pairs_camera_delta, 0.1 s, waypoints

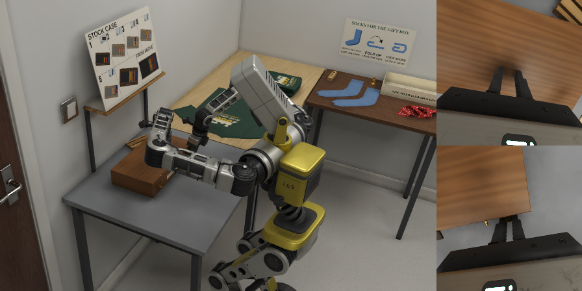R -113 37 2046, -26 76 60, 41 -48 78, 13. L -263 41 1930, -25 76 61, 41 -48 77, 26. Base. Camera 1199, 6 -83 -55

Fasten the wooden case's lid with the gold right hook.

R: position x=-1 y=-5 z=-4 rotation rx=+0.2 ry=+0.1 rz=-0.3 grip=-5 | L: position x=-1 y=+11 z=+6 rotation rx=-0.2 ry=+0.1 rz=-0.3 | base forward=+0 left=+0 turn_left=+0.0
